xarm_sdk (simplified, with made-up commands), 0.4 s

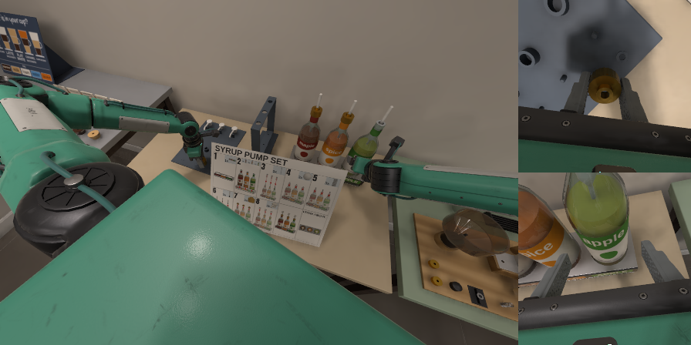R 670 -25 170, 74 22 -63, 28 -96 0, 90. L 392 550 47, 1 -1 -100, -74 -67 0, 36. Base. Head 35 54. Camera 115 44 692, 47 33 -82, 57 -82 0
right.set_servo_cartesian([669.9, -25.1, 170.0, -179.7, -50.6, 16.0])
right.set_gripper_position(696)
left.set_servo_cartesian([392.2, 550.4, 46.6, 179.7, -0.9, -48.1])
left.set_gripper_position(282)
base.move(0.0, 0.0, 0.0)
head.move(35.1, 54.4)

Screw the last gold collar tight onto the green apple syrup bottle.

right.set_servo_cartesian([669.6, -25.4, 170.2, -179.6, -50.6, 16.0])
left.set_servo_cartesian([401.2, 535.4, 144.4, 179.9, -0.5, -43.4])
left.set_gripper_position(203)
